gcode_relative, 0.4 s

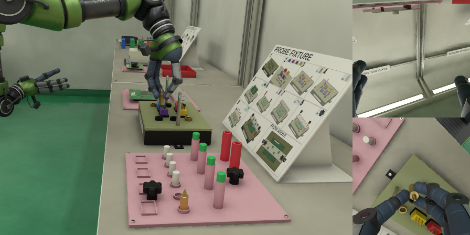R 475 -74 128, -1 0 -100, -71 71 1, 4, tips 0 -10 145, 12 12 147, -12 10 146. L 148 365 79, 91 27 31, -33 94 13, 126, tips 0 75 145, 12 -74 147, -12 -74 147. Base. Camera 355 -961 325, 17 94 -28, 99 -16 6

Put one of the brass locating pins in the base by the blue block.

T1 G91 G1 X0.0 Y95.7 Z-7.5 A0.0 B0.0 C0.0 S0.0
T2 G91 G1 X0.2 Y0.3 Z-0.1
